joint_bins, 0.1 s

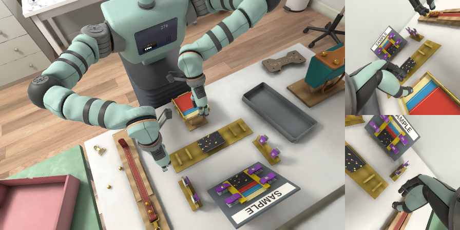R joints 104 64 -82 91 120 -92 77, 575 -199 138, -42 0 -91, 91 0 -42, 25, tips 13 20 105, 17 58 105, 3 58 106. L joints 123 41 -98 116 99 -84 130, 466 0 117, -15 0 -99, -99 0 15, 25, tips 13 -20 105, 17 -58 106, 3 -58 105. Torso joints 157. Base. Camera 833 -218 735, -53 17 -83, 44 89 -10

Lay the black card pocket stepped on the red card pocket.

128 128 128 128 128 128 128 80 128 128 128 128 128 128 128 128 128 122 126 131 110 137 130 108 80 128 128 128 128 128 128 128 128 128 128 128 128 128
